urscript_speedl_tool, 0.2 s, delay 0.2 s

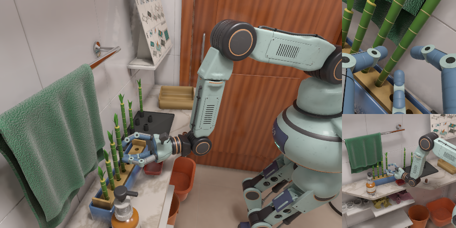R -142 466 531, -96 -2 -27, -27 0 96, 38, tips 0 -27 147, 23 14 147, -24 14 147. Base. Camera 594, 0 51 86, 100 -1 0

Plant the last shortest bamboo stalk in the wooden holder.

speedl(in_tool([-0.004, 0.085, -0.157, -0.06, -0.01, 0.00]), a=5)
rq_move(190)
set_thumb([0.000, 0.000, 0.000])
set_index([0.000, 0.000, 0.000])
set_middle([0.000, 0.000, 0.000])
set_base([0.000, 0.000, 0.00])
